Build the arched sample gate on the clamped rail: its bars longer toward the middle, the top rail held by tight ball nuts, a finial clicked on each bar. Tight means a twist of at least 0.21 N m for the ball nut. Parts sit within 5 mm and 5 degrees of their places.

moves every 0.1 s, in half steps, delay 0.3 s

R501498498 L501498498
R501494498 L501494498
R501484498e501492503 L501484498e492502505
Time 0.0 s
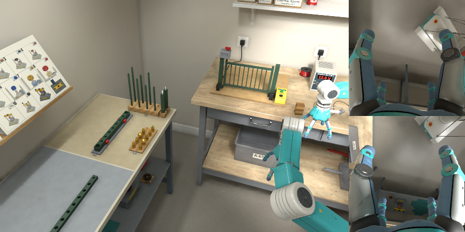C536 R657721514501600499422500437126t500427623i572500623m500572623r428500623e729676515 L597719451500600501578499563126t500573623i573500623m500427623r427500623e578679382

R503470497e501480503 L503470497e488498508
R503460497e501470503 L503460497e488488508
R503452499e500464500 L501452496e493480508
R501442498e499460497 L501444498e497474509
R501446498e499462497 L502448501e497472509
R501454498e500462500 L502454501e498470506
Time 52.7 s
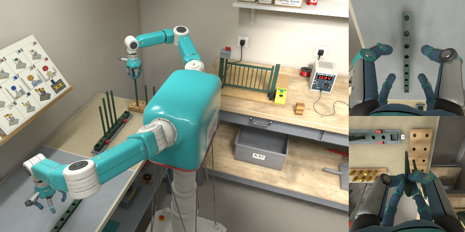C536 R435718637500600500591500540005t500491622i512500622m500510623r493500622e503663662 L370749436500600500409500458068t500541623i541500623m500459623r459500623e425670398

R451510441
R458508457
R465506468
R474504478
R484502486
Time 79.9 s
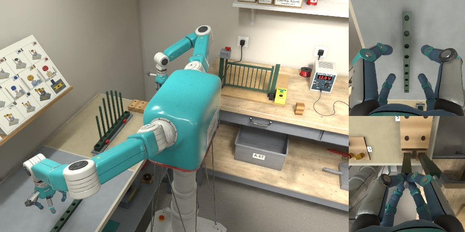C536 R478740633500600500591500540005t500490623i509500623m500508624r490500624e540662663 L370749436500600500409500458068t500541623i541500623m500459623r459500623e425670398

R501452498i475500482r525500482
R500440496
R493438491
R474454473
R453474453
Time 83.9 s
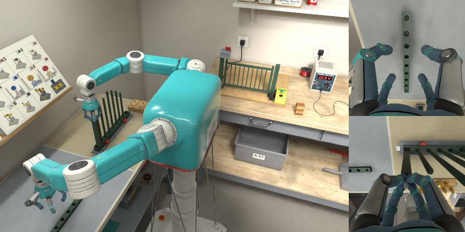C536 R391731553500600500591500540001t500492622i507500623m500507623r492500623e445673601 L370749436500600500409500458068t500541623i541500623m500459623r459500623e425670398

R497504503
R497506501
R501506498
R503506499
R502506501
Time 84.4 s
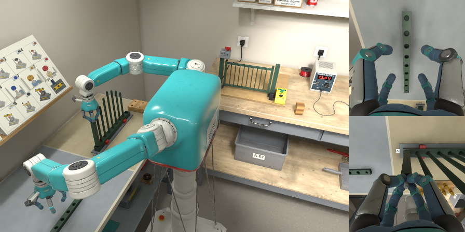C536 R389732554500600500591500540001t500492622i507500623m500507623r492500623e445674600 L370749436500600500409500458068t500541623i541500623m500459623r459500623e425670398

R502508501
R501508498
R501506498
R502506501
R502506501
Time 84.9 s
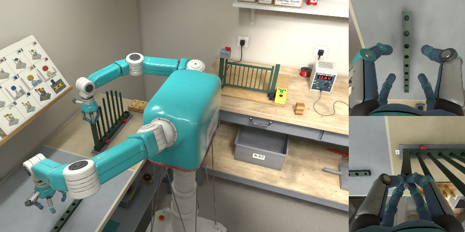C536 R389735554500600500591500540001t500492622i507500623m500507623r492500623e444676600 L370749436500600500409500458068t500541623i541500623m500459623r459500623e425670398

R502506501
R501506498
R501506498
R502506501
R502506501
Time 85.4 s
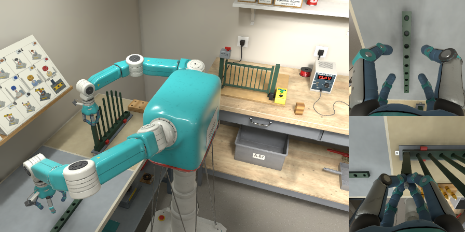C536 R389738554500600500591500540001t500492622i507500623m500507623r492500623e444677600 L370749436500600500409500458068t500541623i541500623m500459623r459500623e425670398

R502504501
hold
R503500499
Ri475499482m500477483r525499482
Ri475499482r525499482
Rt500508495i487499492m500488492r513499492
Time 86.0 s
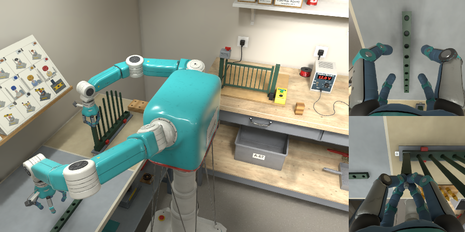C536 R389740554500600500591500540001t500492622i507500623m500507623r492500623e444679600 L370749436500600500409500458068t500541623i541500623m500459623r459500623e425670398

Rt500499500i499500500m500499500r501500500
Rt500498500i501500500m500501500r499500500
R501498498t500498500i502500500m500502500r498500500
R503482499t500497499i503500499m500503499r497500499
R503456499t500492500i510500499m500510499r491500499
R510442502t500492501i510500500m500510500r491500500
R523444506t500495501
R548460516i504500501m500504501
R576480524i501500500r499500500
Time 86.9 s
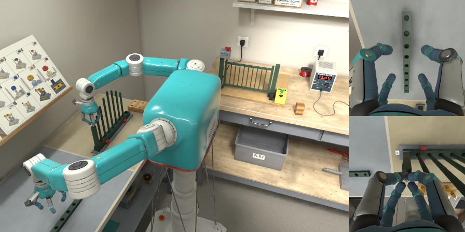C536 R389733554500600500591500540019t500483623i516500623m500515622r484500623e445675600 L370749436500600500409500458068t500541623i541500623m500459623r459500623e425670398

R598494530
R606496531
R605498533
R605498535
R602498542
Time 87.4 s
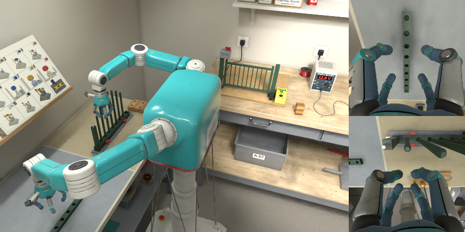C536 R407728560500600500591500540024t500481623i519500623m500519623r481500623e449670615 L370749436500600500409500458068t500541623i541500623m500459623r459500623e425670398

R596500553
R587500564
R578500576
R571502584
R563500589
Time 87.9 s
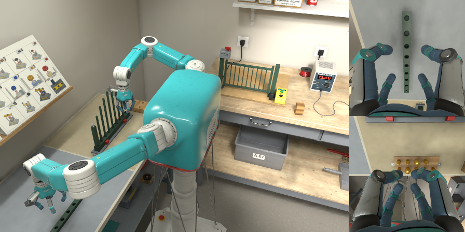C536 R434728572500600500592500540024t500481623i519500623m500519623r481500623e461667636 L370749436500600500409500458068t500541623i541500623m500459623r459500623e425670398

R560500591e603492566
R560502592e611492556
R560502592e620492549
R559500594e627490537
R560500592
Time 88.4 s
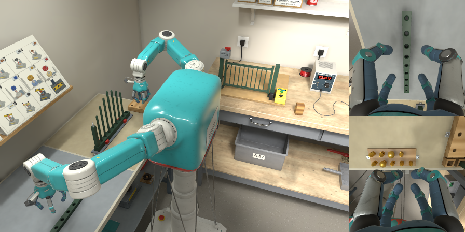C536 R453729598500600500591500540024t500481623i519500623m500519623r481500623e491666659 L370749436500600500409500458068t500541623i541500623m500459623r459500623e425669398

R560500592
R560500592
R560500592
R560500592
R558500592
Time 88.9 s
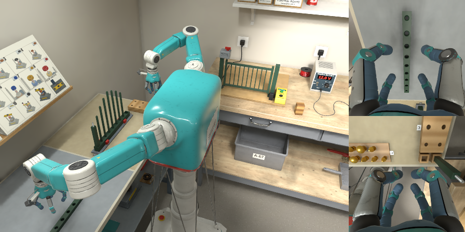C536 R467729621500600500591500540024t500481623i519500623m500519623r481500623e520663665 L370749436500600500409500458068t500541623i541500623m500459623r459500623e425670398

R547504575
R532508550
R516508525
hold
hold
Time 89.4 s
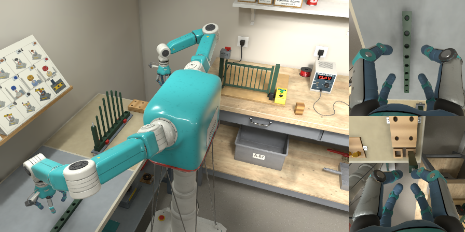C536 R481731643500600499592500540024t500481623i519500623m500519623r481500623e548658659 L370749436500600500409500458068t500541623i541500623m500459623r459500623e425670398

R500498500
hold
R500504500t500505500i496500500m500495500r504500500
R501512498
R501520498t500505500i495500500m500495500r505500500
R502528501t500505500i495500500m500495500r505500500
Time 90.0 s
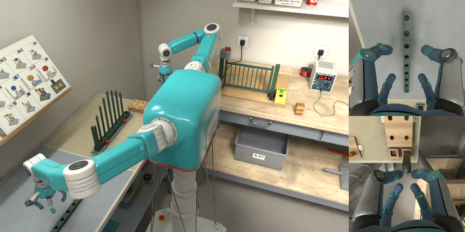C536 R482732645500600500591500540024t500481623i519500623m500519623r481500623e551658657 L370749436500600500409500458068t500541623i541500623m500459623r459500623e425670398

R502528501t500505500i495500500m500495500r505500500
R500522500t500505500i495500500m500495500r505500500
R501512498t500505500i495500500m500494500r505500500
Rt500505500i495500500m500494500r505500500
Rt500500499i494500500m500499500r505500500
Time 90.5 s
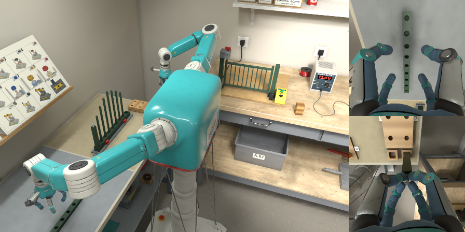C536 R482739645500600500591500540008t500490623i512500623m500512623r488500623e549659659 L370749436500600500409500458068t500541623i541500623m500459623r459500623e425670398

Rt500504497i495500497m500493496r505500497
R502488501t500511494i485500491m500483490r514500491
R502466501t500517489i477500483m500475482r523500483
R498446499t500519488i475500481m500473480r525500481
R495436496t500518488r524500482
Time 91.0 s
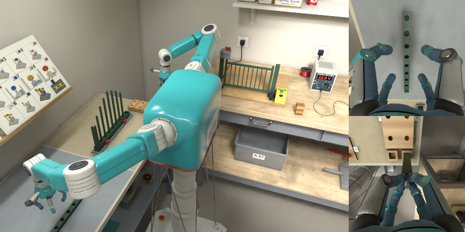C536 R482740645500600500592500540004t500492623i509500624m500509624r491500624e548659659 L370749436500600500409500458068t500541623i541500623m500459623r459500623e425670398

R481444493i476500482m500474481
R459464489
R435486485
R422498480
R417502478e406518525
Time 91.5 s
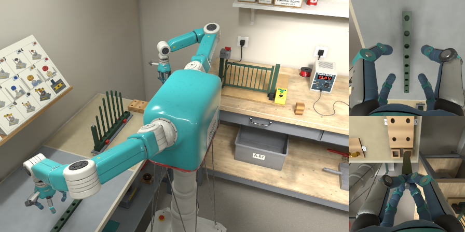C536 R479727644500600500592500540001t500493623i508500623m500508623r493500623e550658658 L370749436500600500409500458068t500541623i541500623m500459623r459500623e425670398

R419502476
R419502476
R418504478
R418502478
R418502478
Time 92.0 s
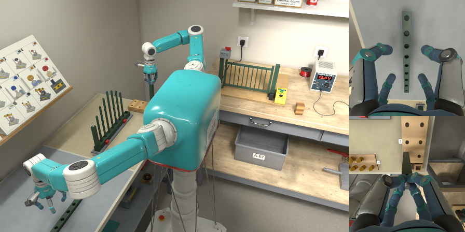C536 R458727639501600500591500540001t500493623i508500623m500508623r493500623e527662664 L370749436500600500409500458068t500541623i541500623m500459623r459500623e425670398

R423502478
R427502479
R436500483
R448500485
R462498488
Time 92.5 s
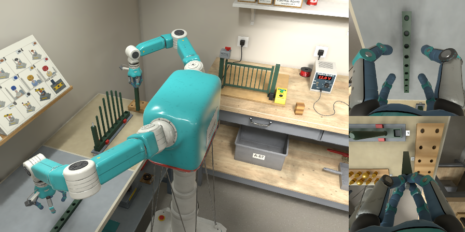C536 R434729633501600500591500540001t500493623i508500623m500508623r493500623e499668663 L370749436500600500409500458068t500541623i541500623m500459623r459500623e425670398

R475498493
R487498495
R494496498
hold
hold
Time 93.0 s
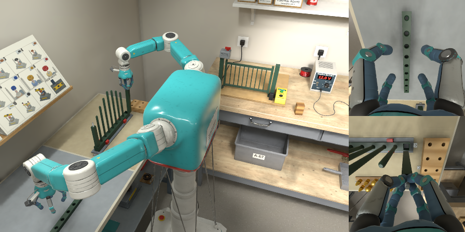C536 R424730630501600500591500540001t500493623i508500623m500508623r493500623e490670660 L370749436500600500409500458068t500541623i541500623m500459623r459500623e425670398

hold
R500498500
R497498503
R494500504
R492500504
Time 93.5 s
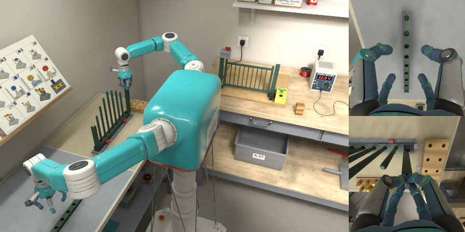C536 R424730630500600500591500540001t500493623i508500623m500508623r493500623e490670659 L370749436500600500409500458068t500541623i541500623m500459623r459500623e425670398

R492500504
R492498504
R492498504
R494498504
R494500504
